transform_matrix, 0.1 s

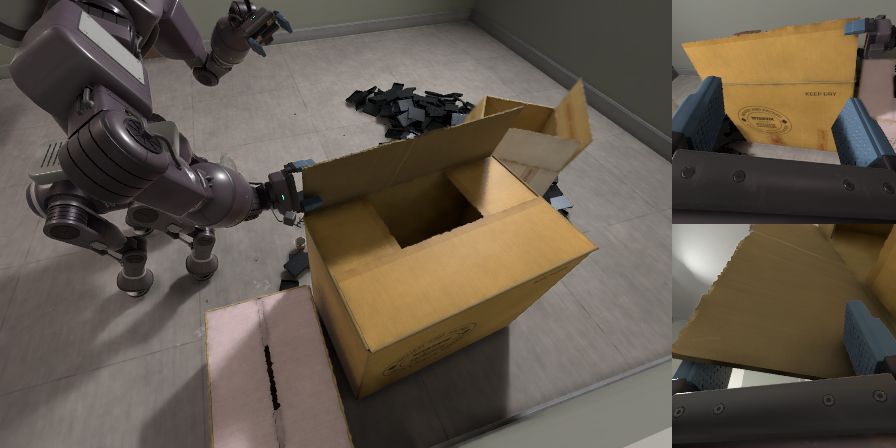R 605 -446 683, 99 12 0, 3 -31 -95, 94. L 606 -9 859, 38 -92 -7, -86 -32 -40, 94. Camera 493 -1018 1254, 18 59 -79, 96 -29 0
right matrix: 0.111 0.033 0.993 0.605 -0.943 -0.312 0.115 -0.446 0.314 -0.950 -0.004 0.683; gripper: 0.094
left matrix: -0.346 -0.859 0.378 0.606 -0.215 -0.319 -0.923 -0.009 0.913 -0.401 -0.074 0.859; gripper: 0.094

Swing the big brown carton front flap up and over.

right matrix: 0.118 -0.034 0.992 0.605 -0.979 -0.172 0.111 -0.465 0.167 -0.985 -0.054 0.679
